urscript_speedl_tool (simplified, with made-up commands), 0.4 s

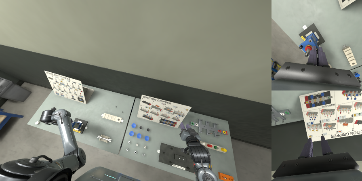R 343 678 57, 18 71 68, -97 1 26, 30. L -560 805 106, 0 100 0, 87 0 50, 9. Base. Head 15 64. Camera 992, 0 90 44, 100 0 0

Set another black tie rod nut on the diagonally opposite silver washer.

right: speedl(in_tool([0.000, 0.000, 0.000, 0.00, 0.00, 0.00]), a=5)
right: rq_move(174)
left: speedl(in_tool([-0.003, 0.003, 0.023, 0.01, 0.01, 0.03]), a=5)
left: rq_move(238)
set_base([0.000, 0.000, 0.000])
set_head([0.00, 0.00])
